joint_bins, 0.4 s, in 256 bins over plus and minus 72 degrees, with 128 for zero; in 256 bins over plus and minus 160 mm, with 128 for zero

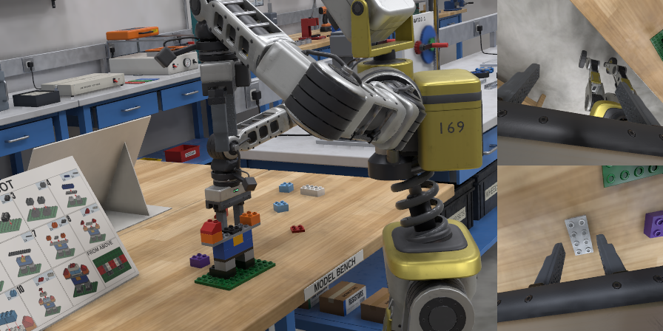R joints 58 59 -77 110 -110 82 83, 392 -262 39, 0 0 -100, 54 84 0, 46. L joints 127 69 -88 117 -59 115 -124, 310 290 380, 0 0 -100, 0 -100 0, 110. Torso joints 477. Base. Camera 144 1558 628, 10 -97 -23, -99 -9 -8

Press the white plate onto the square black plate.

124 126 126 124 124 123 128 108 128 128 128 128 128 128 128 255 128 128 128 128
